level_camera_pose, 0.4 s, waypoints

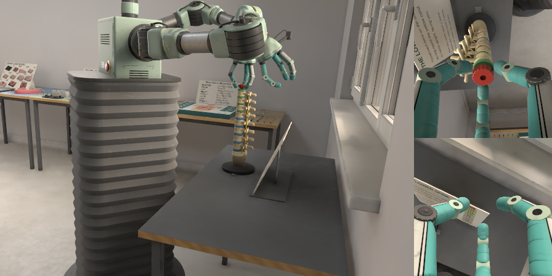R 272 87 1203, 60 80 -1, -29 20 -94, 44, tips 0 -30 146, 26 15 147, -26 15 146. L 158 143 1486, 0 100 1, -99 0 -13, 36, tips 0 26 147, 23 -13 146, -23 -13 147. Base. Camera 523, 1 25 97, 100 -5 0
R568522551560580499471520406044t500500500i500500500m500500500 L539536622500600501401500487036t500500500i500500500m500500500 B500500500

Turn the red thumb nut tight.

L540536621500600501461500408036i499500500m501500499
